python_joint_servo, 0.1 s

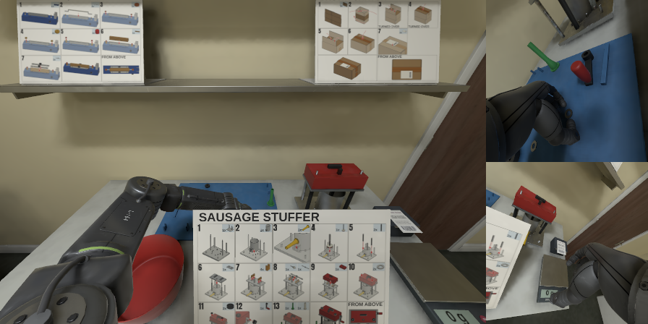R joints 110 69 -88 119 78 -81 50, 492 -271 375, 0 1 -100, 100 0 0, 38, tips 13 5 105, 13 74 105, 6 36 62, -9 34 55, -18 33 50. L joints 73 50 -110 77 60 -22 36, 590 296 6, 0 0 -100, -97 26 0, 15, tips 14 -20 90, 14 -58 91, 5 -37 63, -9 -34 55, -18 -33 50. Torso joints 761. Base. Head 30 31. Camera 131 45 654, 74 43 -52, 50 -87 0
right.servo_j([1.928, 1.209, -1.535, 2.070, 1.368, -1.408, 0.878])
right.gripper.move(0.038)
right.move_thumb(0.013, 0.005, 0.105)
right.move_index(0.013, 0.074, 0.105)
right.move_middle(0.006, 0.036, 0.062)
right.move_ring(-0.009, 0.034, 0.055)
right.move_little(-0.018, 0.033, 0.050)
left.servo_j([1.277, 0.876, -1.915, 1.347, 1.045, -0.380, 0.636])
left.gripper.move(0.015)
left.move_thumb(0.014, -0.020, 0.090)
left.move_index(0.014, -0.058, 0.091)
left.move_middle(0.005, -0.037, 0.063)
left.move_ring(-0.009, -0.034, 0.055)
left.move_little(-0.018, -0.033, 0.050)
torso.move(0.761)
base.move(0.000, 0.000, 0.000)
head.move(0.522, 0.548)

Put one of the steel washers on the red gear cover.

right.move_middle(0.005, 0.037, 0.062)
right.move_ring(-0.009, 0.033, 0.055)
right.move_little(-0.018, 0.033, 0.049)
left.servo_j([1.276, 0.875, -1.916, 1.344, 1.048, -0.378, 0.634])
left.gripper.move(0.010)
left.move_thumb(0.015, -0.025, 0.090)
left.move_index(0.015, -0.054, 0.091)
left.move_middle(0.006, -0.036, 0.062)
head.move(0.520, 0.549)
